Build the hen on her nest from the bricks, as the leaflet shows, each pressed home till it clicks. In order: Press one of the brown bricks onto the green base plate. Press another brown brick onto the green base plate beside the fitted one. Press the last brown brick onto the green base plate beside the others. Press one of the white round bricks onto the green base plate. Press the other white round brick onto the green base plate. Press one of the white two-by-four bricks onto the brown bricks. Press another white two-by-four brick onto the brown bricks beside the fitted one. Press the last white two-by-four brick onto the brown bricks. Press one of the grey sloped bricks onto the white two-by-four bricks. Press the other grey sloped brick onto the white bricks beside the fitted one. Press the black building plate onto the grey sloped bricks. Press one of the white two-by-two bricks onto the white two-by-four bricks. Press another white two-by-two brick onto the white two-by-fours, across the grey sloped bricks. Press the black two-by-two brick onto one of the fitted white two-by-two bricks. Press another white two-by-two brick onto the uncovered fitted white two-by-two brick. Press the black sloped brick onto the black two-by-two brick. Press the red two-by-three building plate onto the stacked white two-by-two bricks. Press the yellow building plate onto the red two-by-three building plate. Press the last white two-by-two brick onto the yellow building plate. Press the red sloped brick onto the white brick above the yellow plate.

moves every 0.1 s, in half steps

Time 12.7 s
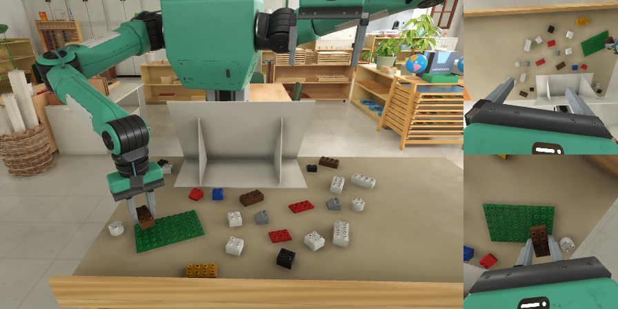C527 R446607376500600501415500447031e382531440 L547521392500600500403499524110e622480445

R508508481498530500500
R506514487500524500500
R503510494500514500500
R500502500
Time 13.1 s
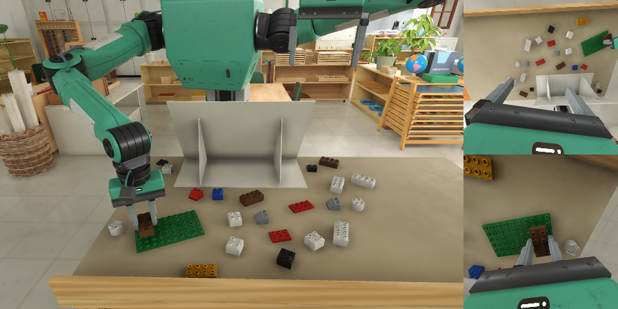C527 R448610372500600500407500463031e386533439 L547521392500600500403499524110e622480445

hold
hold
R500498502
hold
hold
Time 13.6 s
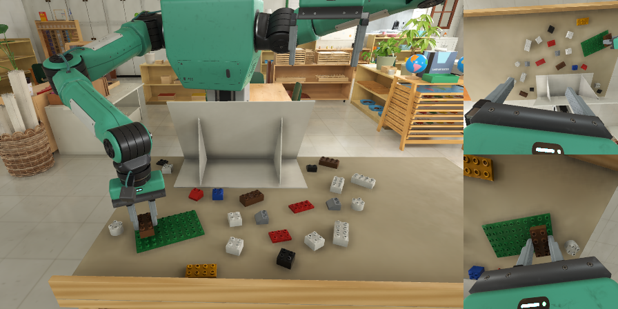C527 R448610372500600500407500463031e386533439 L547521392500600500403499524110e622480445

hold
R502506502
R504512501
R504512501
R502510502
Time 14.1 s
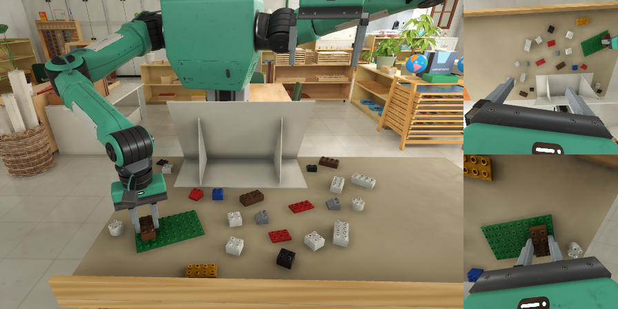C527 R448612372500600500407500463031e387534439 L547521392500600500403499524110e622480445

R499508504
R500506502
R500504502
R500504502
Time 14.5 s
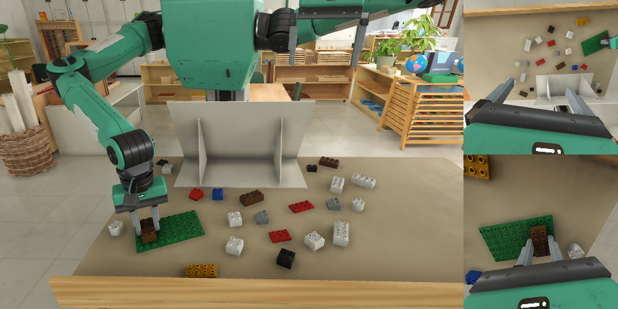C527 R448613372500600500407500463031e388535439 L547521392500600500403499524110e622480445

R499510504
R499516504
R499522504
R499528504
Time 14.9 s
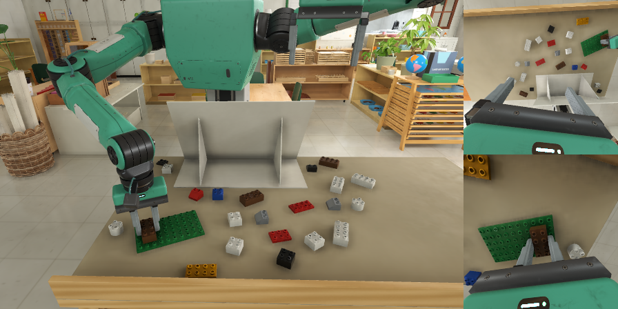C527 R448614372500600500407500463031e388535439 L547521392500600500403499524110e622480445

R499526504
hold
hold
hold
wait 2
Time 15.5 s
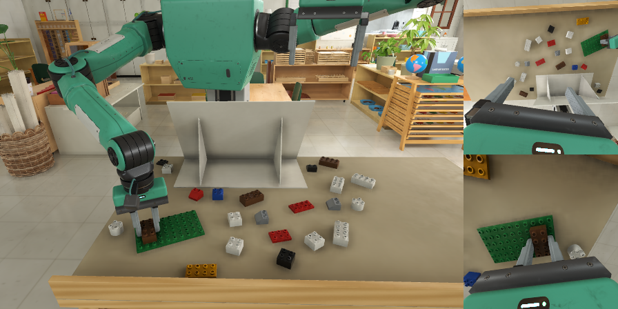C527 R448614372500600500407500463031e388536439 L547521392500600500403499524110e622480445

R499512504 L482518498500492500468
R499502504500500500511 L467540494500484500500
R499498504 L457564492500480500500
R498494504 L452578496498478500500e472500464
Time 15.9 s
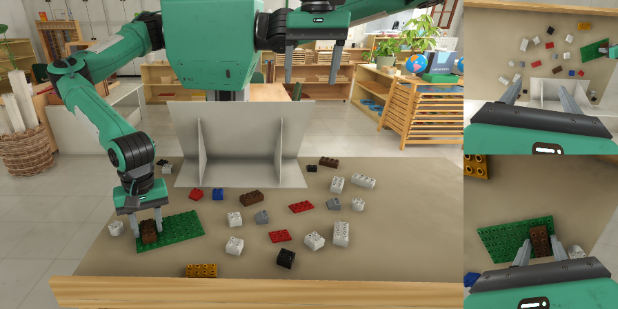C527 R448615372500600500407500463042e388536439 L539532390500600501401500512078e619481441

R497468506500502500500 L450590500498478500500e469502460
R492444513500506500500e480466499 L449592502500478500500e465506455
R473436537500514500500 L451598506500476500500e463512455
R455444565500520500505 L455598508500478502500e463516457
